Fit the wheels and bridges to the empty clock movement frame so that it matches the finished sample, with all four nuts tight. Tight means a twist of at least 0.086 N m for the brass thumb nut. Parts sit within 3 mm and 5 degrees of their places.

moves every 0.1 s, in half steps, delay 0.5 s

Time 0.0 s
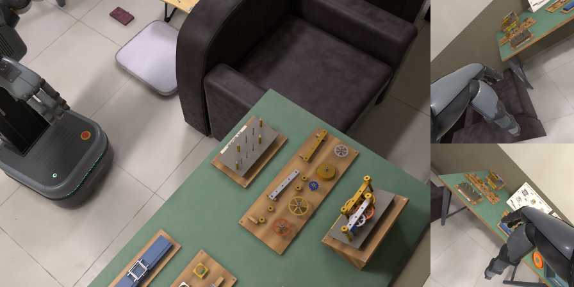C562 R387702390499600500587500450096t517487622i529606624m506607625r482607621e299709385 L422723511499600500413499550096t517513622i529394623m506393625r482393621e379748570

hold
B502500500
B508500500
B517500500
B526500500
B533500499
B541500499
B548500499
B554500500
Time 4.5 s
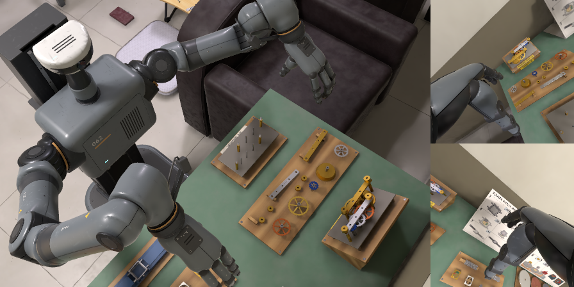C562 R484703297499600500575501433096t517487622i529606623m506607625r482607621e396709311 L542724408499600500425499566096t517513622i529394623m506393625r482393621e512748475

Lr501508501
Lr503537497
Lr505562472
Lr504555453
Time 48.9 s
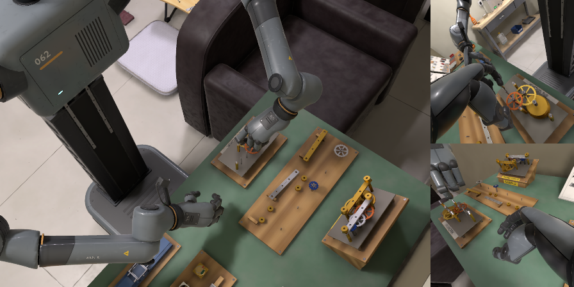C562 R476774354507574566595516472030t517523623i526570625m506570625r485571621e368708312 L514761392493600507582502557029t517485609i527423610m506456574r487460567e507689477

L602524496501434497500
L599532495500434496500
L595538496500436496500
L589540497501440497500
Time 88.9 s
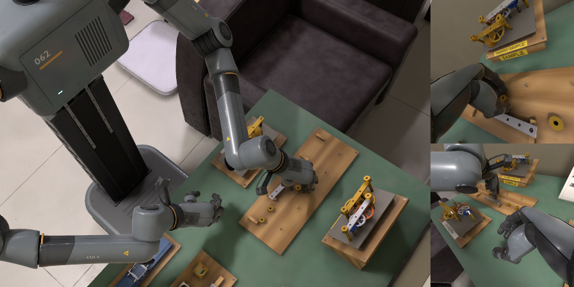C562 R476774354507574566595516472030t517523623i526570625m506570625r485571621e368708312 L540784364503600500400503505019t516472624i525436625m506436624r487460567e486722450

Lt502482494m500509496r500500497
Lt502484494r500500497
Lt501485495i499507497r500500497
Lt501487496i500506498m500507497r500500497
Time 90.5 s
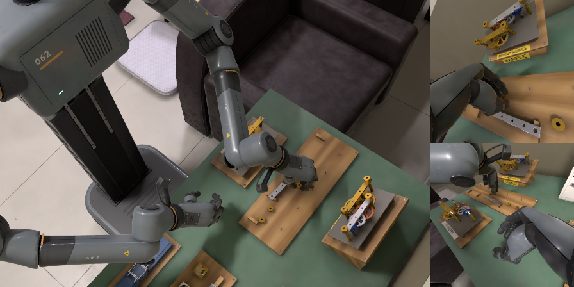C562 R476774354507574566595516472030t517523623i526570625m506570625r485571621e368708312 L541779364503600500400503505008t517465623i525441624m506441624r487459558e486722451

L498500501t500488496
L494492510t501488496
L489482525500498500500e503496529
L480466544
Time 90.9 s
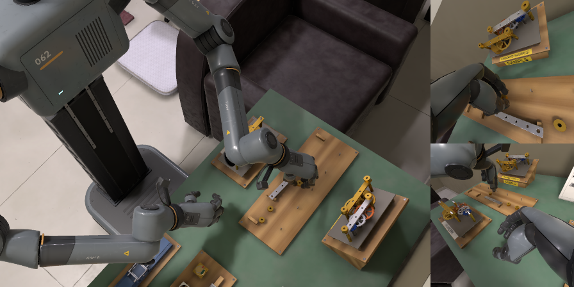C562 R476774354507574566595516472030t517523623i526570625m506570625r485571621e368708312 L541776364503600500400503505008t517465623i525441624m506441624r486458556e487722451

L470456564500496500500
L464452577500496500500
L462456582500496500500
L460468586502496499500e478490582
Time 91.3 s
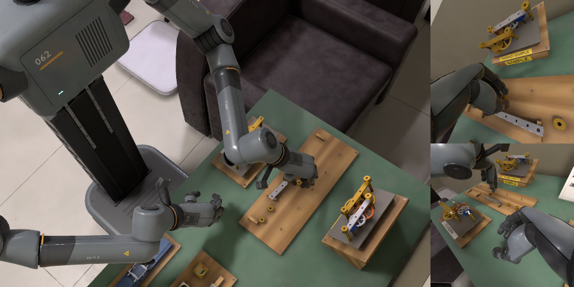C562 R476774354507574566595516472030t517523623i526570625m506570625r485571621e368708312 L540775365503600500400503505008t516465623i525441624m506441624r486457556e487722452

L458480587503494501500e474486582
L457490590501494502500e466484585
L457498590501496502500e460478586
L459502589501496502500e458472582
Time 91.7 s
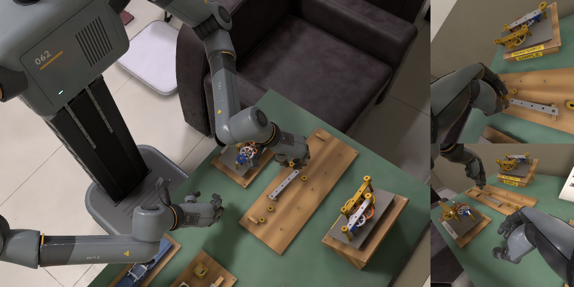C562 R476774354507574566595516472030t517523623i526570625m506570625r485571621e368708312 L534767377503600500400503503008t516465623i525441624m506441624r486457556e485721466

L461504580502496499500e459470573
L472512556
L487518529
L496514509501498502500
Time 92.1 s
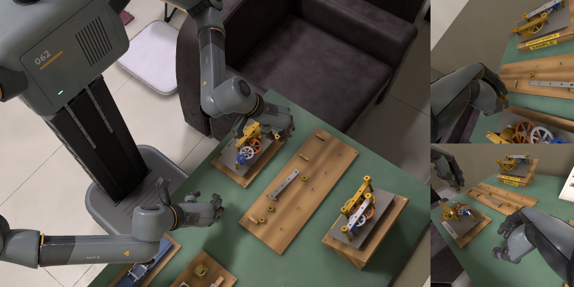C562 R476774354507574567595516472030t517523623i526570625m506570625r485571621e368708312 L525761396503600500400503499008t516465623i525441624m506441624r486457556e479719484

hold
hold
hold
hold
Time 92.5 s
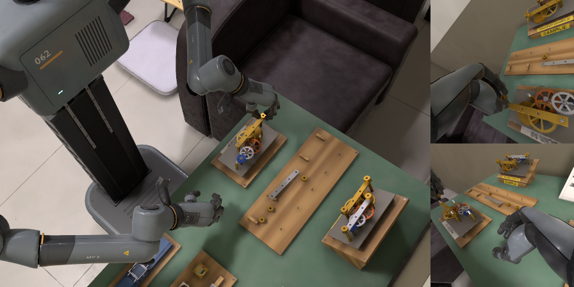C562 R476773354507574566595516472030t517523623i526570625m506570625r485571621e368708312 L517762412504600500400504497008t516465623i525441624m506441624r486457556e470713499

L500502500
L500504500
L500506500
L500508500
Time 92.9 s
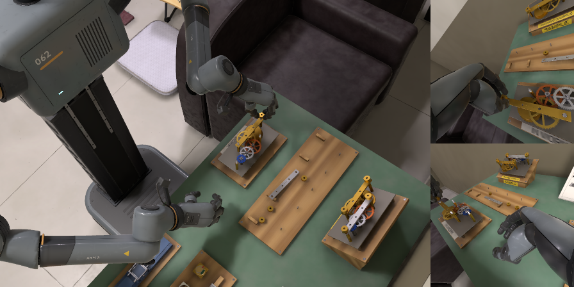C562 R476774354507574566595516472030t517523623i526570625m506570625r485571621e368708312 L517764413503600501400503496008t516465623i525441624m506441624r486457556e469713500

L500508500
L500508500
Lt502487496
Li500505499m500507497
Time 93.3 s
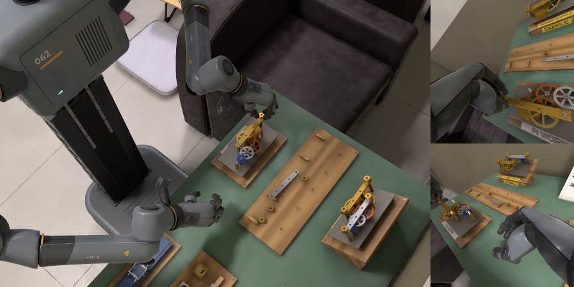C562 R476774354507574566595516472030t517523623i526570625m506570625r485571621e368708312 L517764413503600501400503496008t516465623i525441624m506441624r486457556e469713500

L501500502
L501500502500508500500
L502500503500544500500t501489497i500504499m500505498
L502502503500582500500t501491497i500502499m500504498e529400569
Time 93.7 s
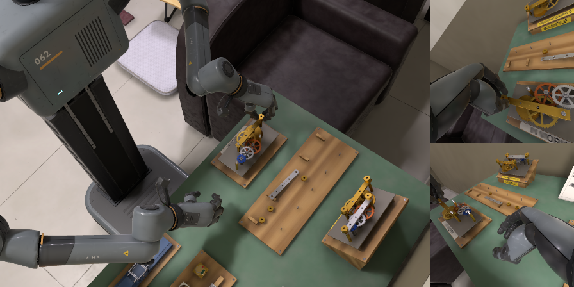C562 R476774354507574566595516472030t517523623i526570625m506570625r485571621e368708312 L517766413503600501400503496008t516465623i525441624m506441624r486457556e469713500

L502502503498602501500t500493498m500503499
L504500502498598501500t500495499i500501500m500502500
L509500495498564501500t500498500i500501500m500501500
L514500487t499500500i500501500m500499500
L515500489t500500499i500499500m500498500
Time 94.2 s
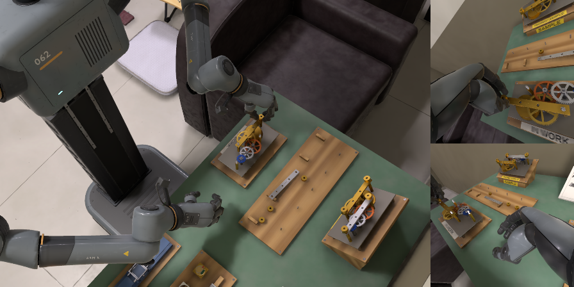C562 R476774354507574566595516472030t517523623i526570625m506570625r485571621e368708312 L517766413503600500400503510008t517466623i525442624m506441624r486457556e470709503

L512500497t500495499i500499500m500499500e508494498
L518498503t500494499i500499500m500499500
L528496504t500496499i500496500m500496500
L536498495t500499498i501492500m500492500r500501504
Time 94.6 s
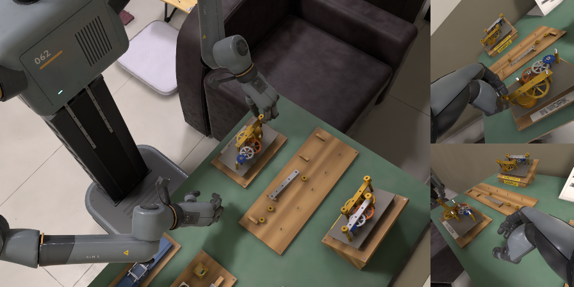C562 R476773354507574566595516472030t517523623i526570625m506570625r485571621e368708312 L517766413502600498426503567010t517468624i525441624m506442624r486457556e478687512

L535500484m500492501r500502506
L520502467i501495501r500503507
L501502458r500501506
L477500469i500499500r500500504
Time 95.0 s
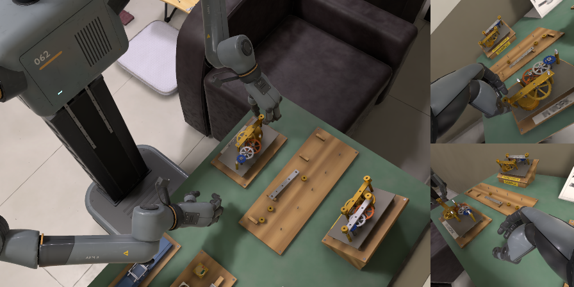C562 R476773354507574566595516472030t517523623i526570625m506570625r485571621e368708312 L519766413501600498426502568018t517475625i525441624m506441624r486457556e480685512

L462500490t500501501i500499500
L466500513r500500501
L478498526r500500501
R501500502 L493500532
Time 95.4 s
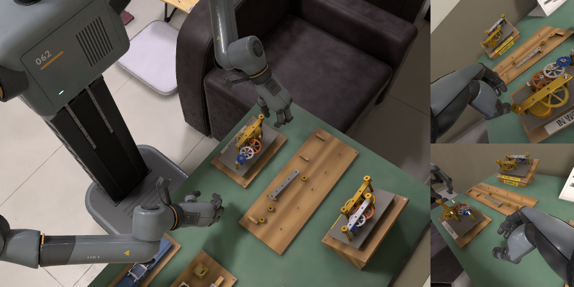C562 R476774354507574566595516472030t517523623i526570625m506570625r485571621e368708312 L526766410501600497426503568025t517474623i525433624m506432625r487460562e484687509

L506500531t497505501
L517500525t496505500
L527500519
L534500503t496498499
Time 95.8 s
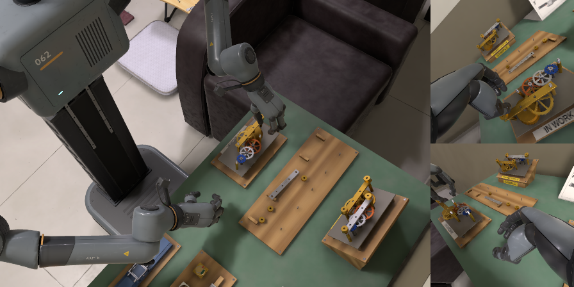C562 R476774354507574566595516472030t517523623i526570625m506570625r485571621e367708312 L520766407501600497426503568025t518473623i525432625m506432625r487460566e482690508

L534502487t498497499e521498485
R498500497 L521502469t499497499
L504500459t501498500
L477500469
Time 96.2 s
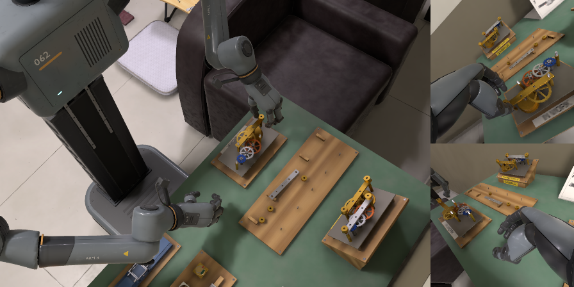C562 R476774354507574566595516472030t517523623i526570625m506570625r485571621e368708312 L519765412501600497426503568031t519479625i525431625m506432625r487460567e480686511

L461500488
L465500511t501500500
L476500526
L493500532
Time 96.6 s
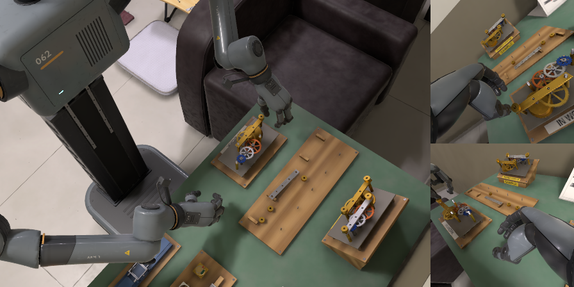C562 R476774354507574566595516472030t517523623i526570625m506570625r485571621e368708312 L526766410501600497426503568028t515476623i525431625m506432625r487460567e484686509

R501500502 L506500531t498505501
L520500526t496505501
R504500502 L528500521
L536500507t495498500
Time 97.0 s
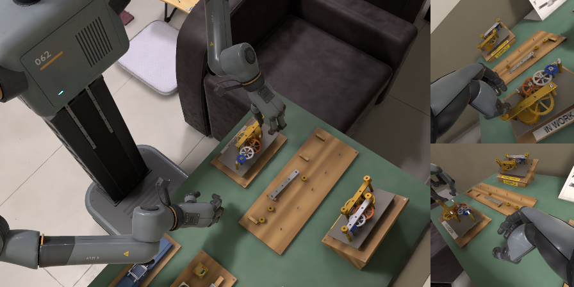C562 R476774354507574566595516472030t517523623i526570625m506570625r485571621e367708312 L520766406501600497426503568024t517472623i525431625m506432625r487460567e483690508

L535502489t497496500
L521502469t499496500
R498500497 L503500457t501498500
L479500468t502499499
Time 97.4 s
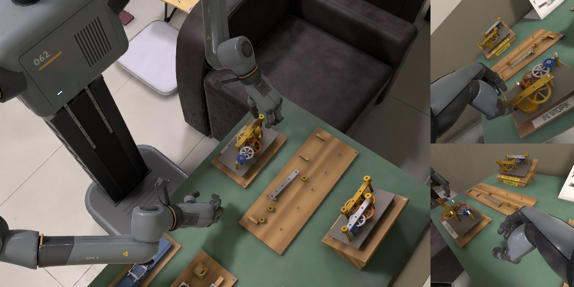C562 R476773354507574566595516472030t517523623i526570625m506570625r485571621e367708312 L519765412501600497426503568031t520479624i525431625m506432625r487460567e481686511

L462500487
L465500511e486494513
L476500526
L493500532
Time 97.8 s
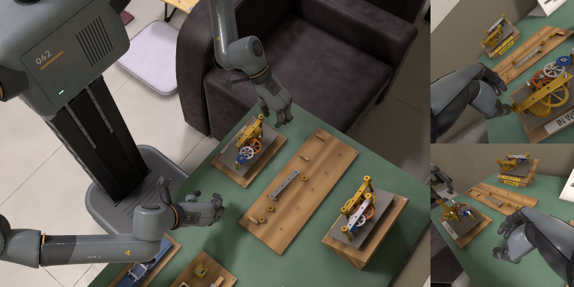C562 R477774354507574566595516472030t517523623i526570625m506570625r485571621e368708312 L526766410501600497426503568028t515476624i525431625m506432625r487460567e483687509

R499500503 L506500531t498504501
L518500527t496504501
L527498519
L535500505t495497500
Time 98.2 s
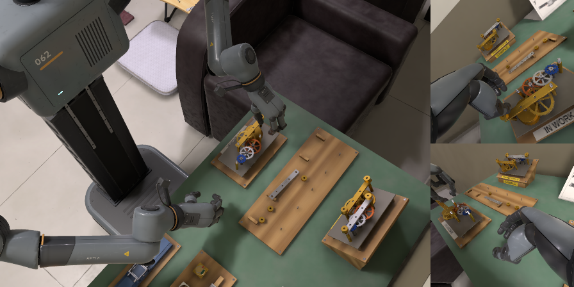C562 R476774354507574566595516472030t517523623i526570625m506570625r485571621e368708312 L520766406501600497426503568025t517473623i525431625m506432625r487460567e483690508

L537500488
R501500497 L521502469t499496500
L502502460t501498500
L479500468t502499500
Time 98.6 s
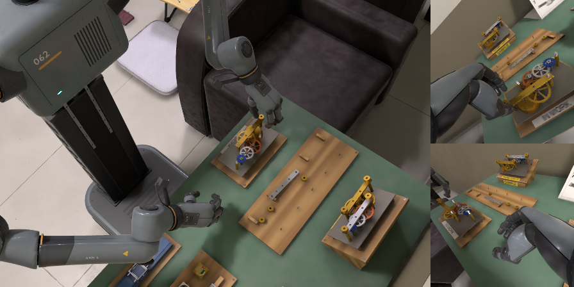C562 R476773354507574566595516472030t517523623i526570625m506570625r485571621e368708312 L519766412501600497426503568031t519479624i525431625m506432625r487460567e481685511

L462500487
L464500509
L476500526
L493500532t500503500e492472518
